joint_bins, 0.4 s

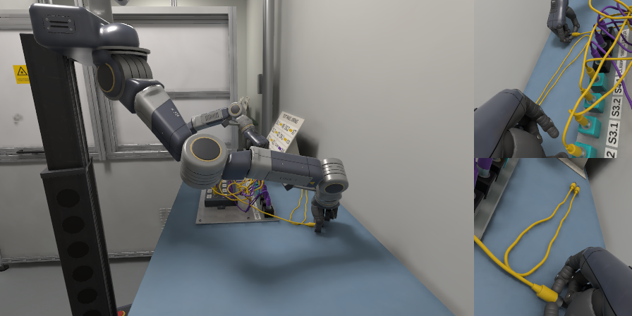R joints 52 56 -69 41 90 -66 -80, 563 -366 -5, 0 0 -100, 58 81 0, 2, tips 18 34 105, 19 58 107, 7 44 69, -10 40 61, -21 39 56. L joints 17 44 -49 77 54 -72 -34, 541 5 104, 3 -4 -100, -41 91 -5, 10, tips 15 -29 125, 15 -64 126, 6 -43 74, -10 -40 66, -22 -39 59. Torso joints 671. Base. Camera 100 -929 405, 34 90 -26, 93 -36 -1

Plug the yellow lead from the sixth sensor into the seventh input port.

131 130 128 136 126 125 134 2 127 129 127 128 127 128 128 128 126 128 129 125 128 128 127 128 128 128 129 128 128 128 24 128 128 128 128 128 128 128 128 128 128 128 128 128 128 128 128 128 128 128
